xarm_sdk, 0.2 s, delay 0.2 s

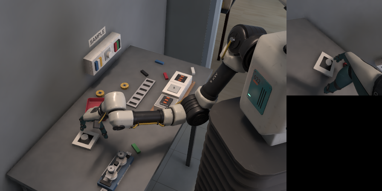R 519 -339 49, 0 0 -100, 73 -69 0, 94, tips 15 -7 124, 24 102 125, 6 101 126, -10 40 66, -22 39 60. Base. Camera 579 532 1042, -22 -70 -68, -95 30 0
arm.set_servo_cartesian([518.6, -338.9, 48.9, -179.7, 0.0, 46.6])
arm.set_gripper_position(829)
arm.move_thumb(15.0, -7.0, 124.3)
arm.move_index(23.6, 102.0, 125.5)
arm.move_middle(6.5, 101.2, 126.0)
arm.move_ring(-10.3, 39.8, 65.8)
arm.move_little(-21.6, 38.8, 59.6)
base.move(0.0, 0.0, 0.0)

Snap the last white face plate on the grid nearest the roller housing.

arm.set_servo_cartesian([554.1, -341.7, 40.2, -179.9, -0.2, 52.6])
arm.set_gripper_position(850)
arm.move_thumb(15.2, -11.7, 123.4)
arm.move_index(23.4, 105.6, 124.4)
arm.move_middle(6.4, 106.7, 125.5)
arm.move_ring(-10.4, 39.8, 65.8)
arm.move_little(-21.1, 38.9, 59.1)
base.move(-0.2, -0.1, 0.0)
